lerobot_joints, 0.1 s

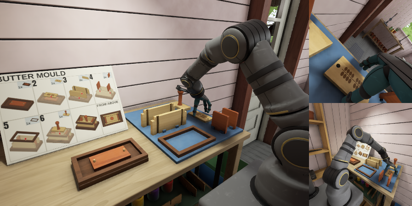R joints -14 32 -29 97 -28 51 97, 493 -173 38, 0 0 -100, -1 -100 0, 76, tips 13 -5 104, 18 84 106, 3 84 105. Torso joints 587. Base. Camera -24 450 382, 78 -52 -35, -56 -83 0
{"j1.pos": -13.9, "j2.pos": 32.0, "j3.pos": -29.0, "j4.pos": 97.1, "j5.pos": -28.1, "j6.pos": 51.1, "j7.pos": 97.2, "grip.pos": 95, "thumb_x.pos": 12.8, "thumb_y.pos": -5.1, "thumb_z.pos": 104.4, "index_x.pos": 17.8, "index_y.pos": 83.6, "index_z.pos": 105.6, "middle_x.pos": 3.5, "middle_y.pos": 84.0, "middle_z.pos": 105.2, "t1.pos": 587.4, "forward.pos": 0.0, "left.pos": 0.0, "turn_left.pos": 0.0}

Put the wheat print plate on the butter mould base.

{"j1.pos": -14.0, "j2.pos": 33.2, "j3.pos": -28.9, "j4.pos": 97.6, "j5.pos": -28.1, "j6.pos": 49.6, "j7.pos": 98.2, "grip.pos": 94, "thumb_x.pos": 12.8, "thumb_y.pos": -4.6, "thumb_z.pos": 104.3, "index_x.pos": 17.8, "index_y.pos": 82.8, "index_z.pos": 105.8, "middle_x.pos": 3.4, "middle_y.pos": 84.6, "middle_z.pos": 105.3, "t1.pos": 587.4, "forward.pos": 0.1, "left.pos": -0.1, "turn_left.pos": 0.0}
